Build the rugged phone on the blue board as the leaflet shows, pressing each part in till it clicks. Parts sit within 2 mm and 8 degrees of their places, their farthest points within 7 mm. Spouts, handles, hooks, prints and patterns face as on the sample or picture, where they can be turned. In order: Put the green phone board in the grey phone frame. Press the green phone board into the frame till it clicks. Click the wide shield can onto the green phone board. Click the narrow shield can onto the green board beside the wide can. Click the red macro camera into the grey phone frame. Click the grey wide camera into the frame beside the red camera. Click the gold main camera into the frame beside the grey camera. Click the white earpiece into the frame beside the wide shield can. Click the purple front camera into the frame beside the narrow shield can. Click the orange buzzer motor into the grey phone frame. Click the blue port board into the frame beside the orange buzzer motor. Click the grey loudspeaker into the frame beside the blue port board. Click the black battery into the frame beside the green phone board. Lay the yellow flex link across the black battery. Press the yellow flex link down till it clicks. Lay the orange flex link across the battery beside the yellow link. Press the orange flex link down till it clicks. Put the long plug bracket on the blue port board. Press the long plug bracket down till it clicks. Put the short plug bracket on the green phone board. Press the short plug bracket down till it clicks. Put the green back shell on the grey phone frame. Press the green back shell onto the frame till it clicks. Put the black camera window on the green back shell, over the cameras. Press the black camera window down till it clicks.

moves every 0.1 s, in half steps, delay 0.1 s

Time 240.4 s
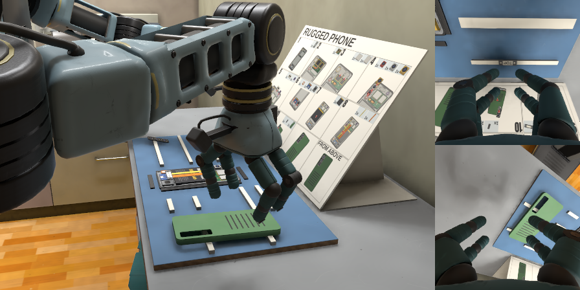C522 R506568369504600504431500572063t519460623i519539623m481540623r481461622e457520307 L515582484514599504476500597025t518520631i519479631m481479631r481520631e439533515

L495532503
L496528501
L496522501
L496514499
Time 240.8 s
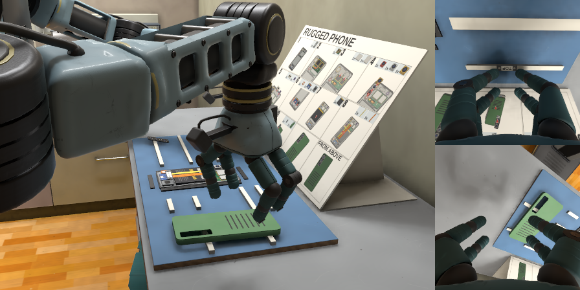C522 R506568369504600504431500572063t519460623i519539623m481540623r481461622e457520307 L515587484513599504476500597025t518520631i519479631m481479631r481520631e438535515

L497508501
L497504501
hold
Lt500494500i500506500m500505500r500495500
hold
